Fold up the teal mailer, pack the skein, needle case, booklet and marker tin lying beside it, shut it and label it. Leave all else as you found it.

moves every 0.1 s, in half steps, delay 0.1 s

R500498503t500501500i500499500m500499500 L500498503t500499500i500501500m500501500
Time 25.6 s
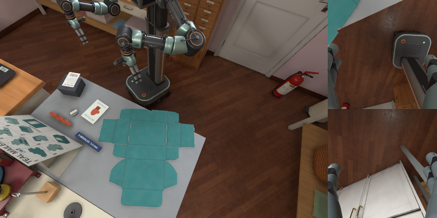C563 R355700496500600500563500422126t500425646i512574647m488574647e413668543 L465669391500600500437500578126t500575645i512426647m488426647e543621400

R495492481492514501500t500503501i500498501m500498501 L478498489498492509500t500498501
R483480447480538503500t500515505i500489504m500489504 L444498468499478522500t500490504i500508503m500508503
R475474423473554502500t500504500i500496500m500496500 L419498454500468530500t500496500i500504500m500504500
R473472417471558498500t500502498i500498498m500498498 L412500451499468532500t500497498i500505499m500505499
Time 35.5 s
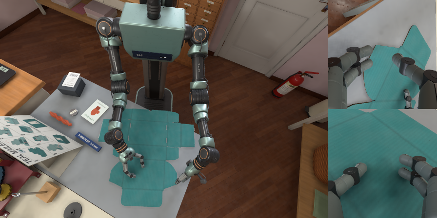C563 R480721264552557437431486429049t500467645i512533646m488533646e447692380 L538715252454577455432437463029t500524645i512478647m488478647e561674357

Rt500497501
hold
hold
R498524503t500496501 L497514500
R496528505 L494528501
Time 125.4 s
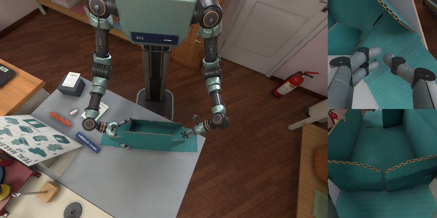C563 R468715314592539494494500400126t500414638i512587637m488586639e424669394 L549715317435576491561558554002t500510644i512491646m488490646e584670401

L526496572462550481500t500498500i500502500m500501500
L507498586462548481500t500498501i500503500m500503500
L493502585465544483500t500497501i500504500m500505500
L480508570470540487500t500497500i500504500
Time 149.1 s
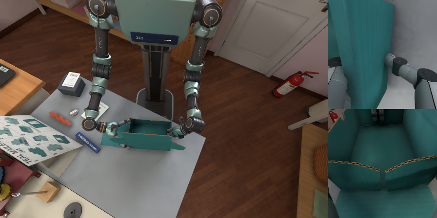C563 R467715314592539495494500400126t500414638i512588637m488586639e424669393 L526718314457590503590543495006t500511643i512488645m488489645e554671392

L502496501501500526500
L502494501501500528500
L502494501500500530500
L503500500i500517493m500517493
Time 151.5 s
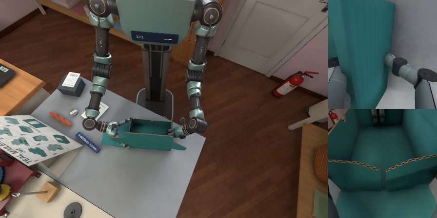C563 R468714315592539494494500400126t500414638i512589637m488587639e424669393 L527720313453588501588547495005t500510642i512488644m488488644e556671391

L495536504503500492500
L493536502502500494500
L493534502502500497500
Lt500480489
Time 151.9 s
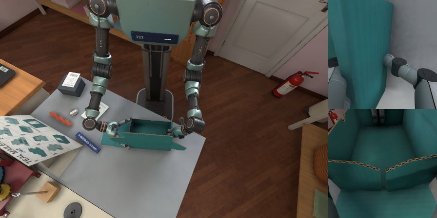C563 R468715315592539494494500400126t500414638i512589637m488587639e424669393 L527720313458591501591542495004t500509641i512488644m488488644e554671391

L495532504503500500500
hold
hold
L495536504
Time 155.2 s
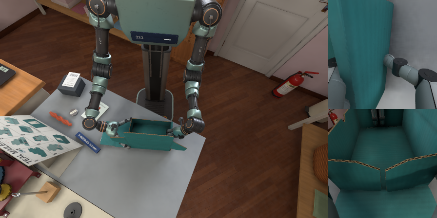C563 R468714315592539494493500400126t500413638i512588637m488586639e424670394 L526721313459591501591541496004t500509640i512488644m488488645e553672392

Rt500510505i500496502m500487506 L495492504502502494500i500509497m500509497
R502492504500500497500t500503502i500499501m500496502 L496492505
R506484505t500499500i500501500m500501500 L498494503500500503500t500491497
R509486504t500498499i500502499m500502499 L499498504500500503500t500492497m500508496
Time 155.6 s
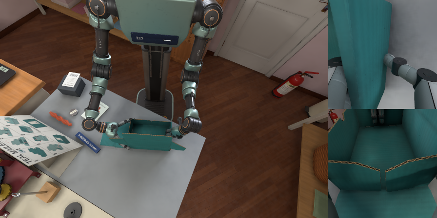C563 R467714314592539494494500400126t500413637i512589636m488587639e423670394 L526720313465594502593535495004t500509642i512488646m488488646e550671392

Rt500498498i500503499m500503498 Li500508496
Rt500497497i500504498m500503497
R499498502t500489490i500511493m500513490
R473488502t500488489i500510493m500511492
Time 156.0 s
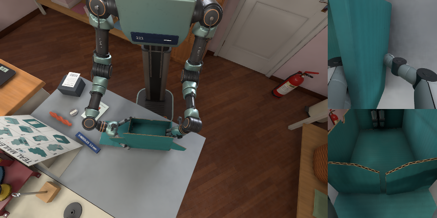C563 R468713315592538494494500400126t500409635i512593634m488590636e424670395 L526719314464593502593536495004t500509642i512488646m488488646e550671392

R448478506t500492493i500507495m500508495
R434472508t500498498i500501499
R435472506t500503503i500495503m500497501
R435470506t500501501i500499501m500497502
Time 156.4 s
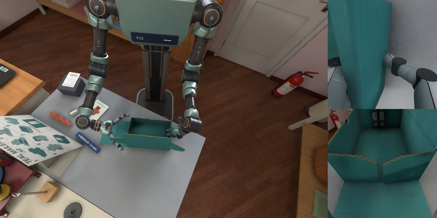C563 R459709315592538494494500400126t500399626i512602629m488601630e418669396 L526719313464593502593536495005t500509642i512487645m488487646e550671392

R440472507t500505504i500497503m500495504
R448478513t500504504i500494503m500495503
R455482519t500508507i500490505
R463486525t500508508i500490506
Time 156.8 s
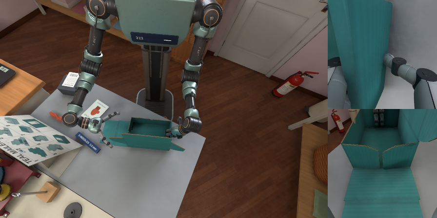C563 R446704316592538494494500400126t500403630i512597633m488595634e409666397 L526720314464593502593536495005t500509642i512487645m488487646e550671392

R468488526m500494504
R471488528t500506504i500496503m500494504
R472488527t500510506i500495504m500490507
R485488524i500495503m500495503
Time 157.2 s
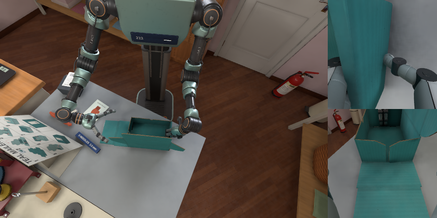C563 R439701322592538494494500400126t500411638i512588638m488588638e402665402 L526720314464593502593536495005t500509642i512487645m488487646e550671392

R501488521t500509505i500492505m500492505
R509488522t500504502i500495503m500495503
R509488522t500506503i500492505m500492505
R507490520t500503501i500499500m500499500
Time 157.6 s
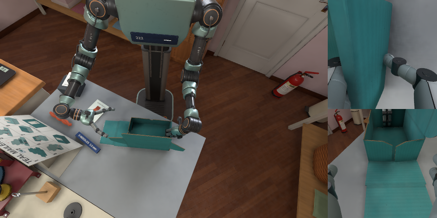C563 R437699326592538494494500400126t500421643i512581643m488580643e399664407 L526720314464593502593536495005t500509642i512487645m488487646e550671392

R509488522i500497501m500497501
R509488522t500498500i500497502m500497502
R509488522t500506501i500491503m500491502
R510488520t500510501i500490502m500490502
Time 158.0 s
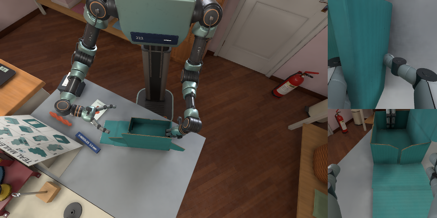C563 R439697330592538494494500400126t500424644i512577645m488576645e397664412 L526720314464593502593536495005t500509642i512487645m488487646e550671392

R510488520t500511501i500488501m500488501
R507488520t500510500i500488500m500489500
R506488522t500508500i500489500m500489500
R507488520t500507500i500491500m500492500
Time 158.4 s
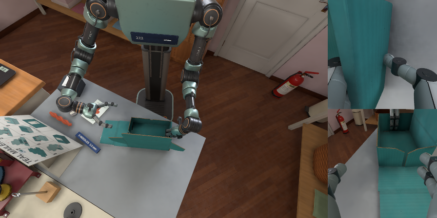C563 R441695334592538494494500400109t500436646i512562647m488562647e395663417 L526720314464593502593536495005t500509642i512487645m488487646e550671392

R509488522t500506500i500493500m500494500
R509488522t500506500
R510488520t500507500i500493500m500493500
R515488516496500502500t500508500i500496500m500496500
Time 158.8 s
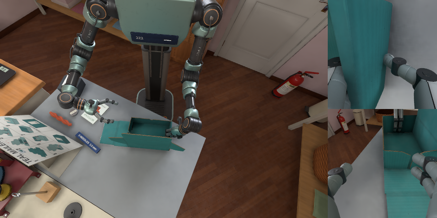C563 R442692338592538494494500400091t500445646i512553647m488553647e392662421 L526720314464593502593536495005t500509642i512487645m488487646e550671392

R522488514493500502500t500508500i500493500m500493500
R528488513490502503500t500507500m500491500
R532486511488500503500t500507500i500492500m500493500
R532486511488500503500t500506500i500490500
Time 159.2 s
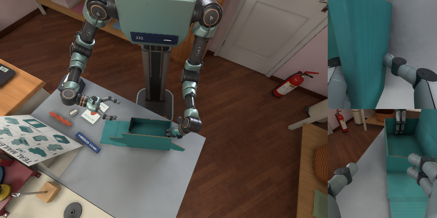C563 R446690341592539492493495400075t500454646i512546647m488545647e392662425 L526720314464593502593536495005t500509642i512487645m488487646e550671392

R533488510488500503500t500506500i500492500m500492500
R532488511489500504500t500508500m500490500
R532488511489500504500t500507500i500492500
R532486511488500503500i500495500m500495500
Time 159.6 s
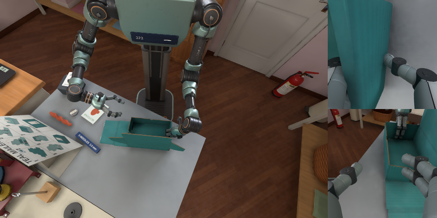C563 R452688343590541488494486401058t500462646i512537647m488537647e393662429 L526720314464593502593536495005t500509642i512487645m488487646e550671392

R532486511488500503500t500509500i500492500m500494500
R532488511489500504500t500506500m500494500
R532488511489500504500t500509499i500491499m500491499
R532488511488500503500t500507499i500494499m500494499
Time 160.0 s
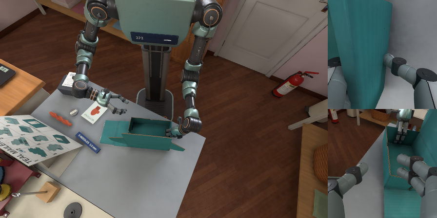C563 R459686345589542485494478403042t500470646i512529647m488529647e396664432 L526720314464593502593536495005t500509642i512487645m488487646e550671392

R532486511488500503500t500510500i500491500m500491500
R532488511489500504500t500502500i500499500m500499500
R530488510489500504500t500506498i500495499m500495499
R520492507t500505500i500495500m500495500
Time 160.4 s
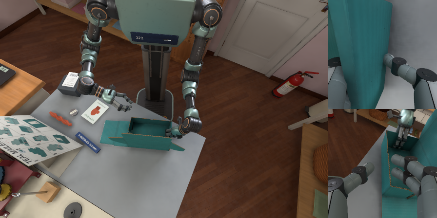C563 R465683347588544481495470405025t500479646i512521647m488521647e401666436 L526720314464593502593536495005t500509642i512487645m488487646e550671392

Rt500504500i500496500
Rt500502501i500496501m500496501 Lt500492496i500508497m500508497
Rt500503499i500498499m500497499
Rt500501500i500498500m500498500
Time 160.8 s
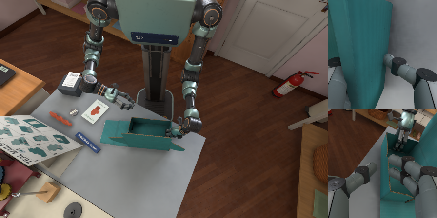C563 R468683347588544480495467406017t500483645i512517646m488517647e403667437 L526720314464593502593536495004t500509642i512487645m488487646e550671392

hold
Rt500499501 L500498500 B499501499
L498498499 B498502499
L498498499 B498504498
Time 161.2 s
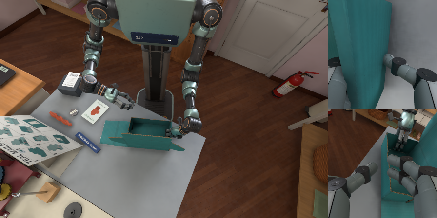C563 R468683347588544480495467406014t500484646i512515646m488515647e403667437 L526720313464593502593536495004t500509642i512487646m488487646e550671392

L498498499499498502500 B497504497
L498498496 B497505496
L498498496 B496506496
L496498495500498500500 B496507495
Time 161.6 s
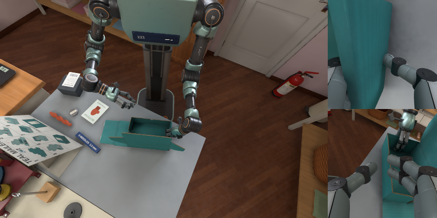C563 R469683349587544479494467406014t500484646i512515646m488515647e405667439 L526720313464593502593536495004t500509642i512487646m488487646e551671392

L495498494 B495507494
L495498494500496503500 B494508494
L495498494 B494509494
L496498492500498500500 B494509493
